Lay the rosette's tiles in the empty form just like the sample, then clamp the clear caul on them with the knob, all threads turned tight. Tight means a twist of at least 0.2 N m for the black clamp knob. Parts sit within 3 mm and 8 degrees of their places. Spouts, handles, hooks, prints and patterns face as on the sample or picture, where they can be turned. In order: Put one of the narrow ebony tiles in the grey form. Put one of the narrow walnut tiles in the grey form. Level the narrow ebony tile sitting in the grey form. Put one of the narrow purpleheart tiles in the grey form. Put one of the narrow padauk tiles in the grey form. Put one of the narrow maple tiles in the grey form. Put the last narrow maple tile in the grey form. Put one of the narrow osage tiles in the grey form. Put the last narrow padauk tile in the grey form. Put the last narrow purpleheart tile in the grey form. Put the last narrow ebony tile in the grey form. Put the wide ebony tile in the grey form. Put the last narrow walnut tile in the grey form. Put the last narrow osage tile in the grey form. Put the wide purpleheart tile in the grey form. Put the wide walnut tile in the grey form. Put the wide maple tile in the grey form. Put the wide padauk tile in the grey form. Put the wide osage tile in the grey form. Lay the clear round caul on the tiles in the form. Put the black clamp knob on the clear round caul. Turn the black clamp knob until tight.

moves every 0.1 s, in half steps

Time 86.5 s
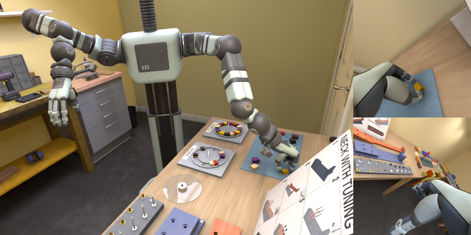C526 R412564402500600500500500400081t513490603i518589604m503590605r489590602e368494475 L583627397500600500400500503007t513475605i513447606m506464562r492466555e543531445

Lt500495498i501507498m500500499
Lt501489497i502512496m500500497r500500498
Lt501486495i502514494
L499496502i502513495m500500497r500500497
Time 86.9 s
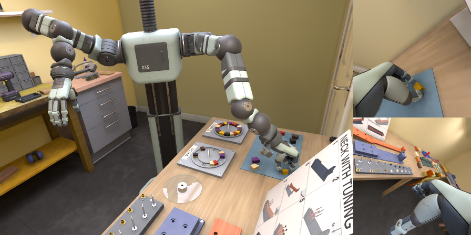C526 R412564402500600500500500400081t513490603i518589604m503590605r489590602e368494475 L583627397500600500400500503006t513475604i513449605m506463560r492466553e543531445

L501482503t501485495i502513495m500500497
L495468507500504500500r500500498
L473466522500522500500m500500497r500500498
L444470541499542502500
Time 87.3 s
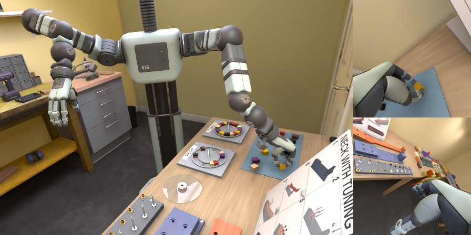C526 R412564402500600500500500400081t513490603i518589604m503590605r489590602e368494475 L579622400500600500401500514006t513475604i513449605m506463557r492466551e544523446

L427476554499554502500m500500497r500500498
L421482558500558500500
L419488558500560500500m500500498r500500498
L420492556500558500500
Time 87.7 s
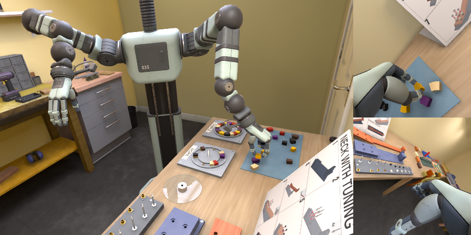C526 R412564402500600499500499400081t513490603i518589604m503590605r489590602e368494475 L563619411500600499416500554006t513475604i513449605m506463554r492466549e544508450

L421494558499558502500
L421494558499556502500m500499499r500499499
L421496558500556500500
L421498558500556500500
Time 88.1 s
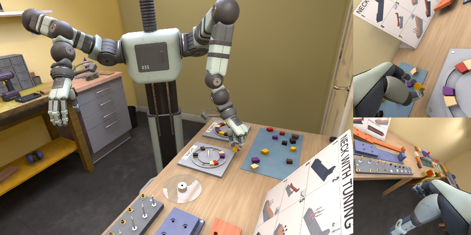C526 R412564402500600500500500400081t513490603i518589604m503590605r489590602e368494475 L545618423500600500445500584006t513475604i513449605m506462553r492465548e542502452

L422500556499554502500
L422502556499552502500r500499499
L422506555499550502500e506512496
L427508554500548500500e508518495
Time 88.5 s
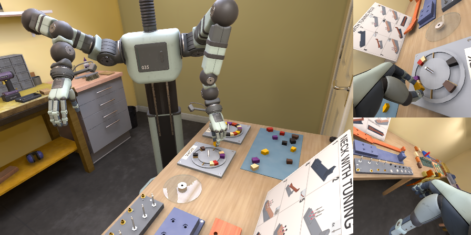C526 R412564402500600500500500400081t513490603i518589604m503590605r489590602e368494475 L529619434499600500480500598006t513475604i513449605m506462553r492464547e541502451

L442510542500534500500
L462510529502518501500
L480506514
hold
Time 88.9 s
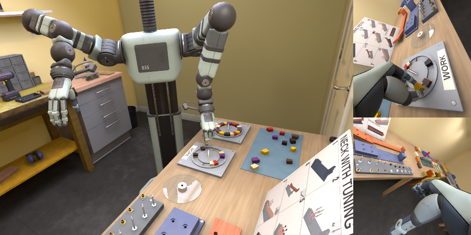C526 R412564402500600500500500400081t513490603i518589604m503590605r489590602e368494475 L521620439499600501493499600006t513475604i513449605m506462553r492464547e539506449

L501500503499500502500
hold
hold
L503508499508506503500
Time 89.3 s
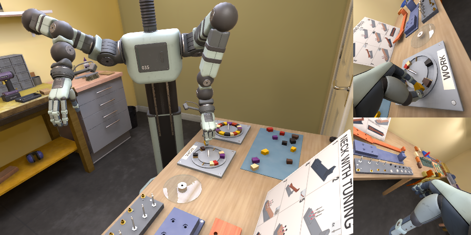C526 R412564402500600499500499400081t513490603i518589604m503590605r489590602e368494475 L522621439498600501493499600006t513475604i513449605m506462553r492464547e540506449

L504518495515510506500
L505518493516508504500
L502514494515504501500
L498508493510500502500
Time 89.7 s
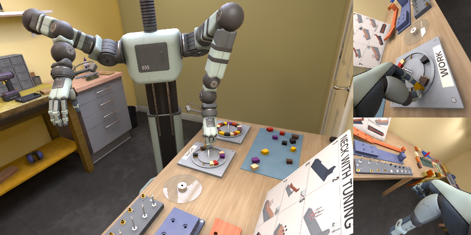C526 R412564402500600499500500400081t513490603i518589604m503590605r489590602e368494475 L522624438496599512498487599006t513475604i513449605m506462553r492464547e545507451

L498504493502500501500
L497502501489500500500
L500504506481500499500
L499504508481500499500
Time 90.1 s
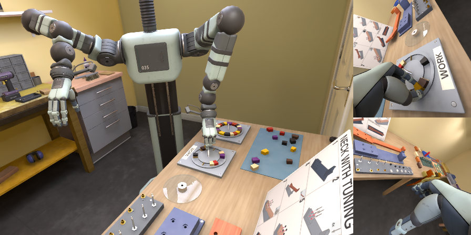C526 R412564402500600500500500400081t513490603i518589604m503590605r489590602e368494475 L522625437496600505498495600006t513475604i513449605m506462553r492464547e546509450

L500502506487500500500
L500500504494498500500
hold
hold
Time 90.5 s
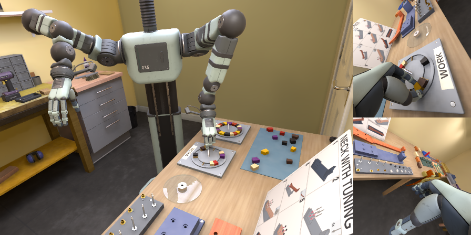C526 R412564402500600500500500400081t513490603i518589604m503590605r489590602e368494475 L521625438496600500497500600006t513474604i513449605m506462553r492464547e547512449

hold
Lt501489497i501510497
L501500503t500496499i500503499
Lt500501500i500499500
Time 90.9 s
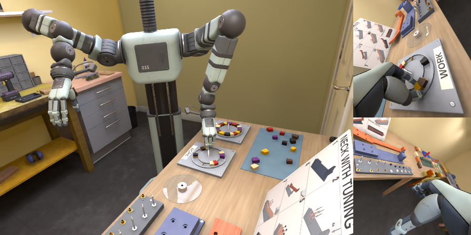C526 R412564402500600500500500400081t513490603i518589604m503590605r489590602e368494475 L521625438496600500497500600007t513475604i513448605m506462553r492464547e547512449

hold
Lt500501500
Lt500501500i500499500
Lt500503500i500497500
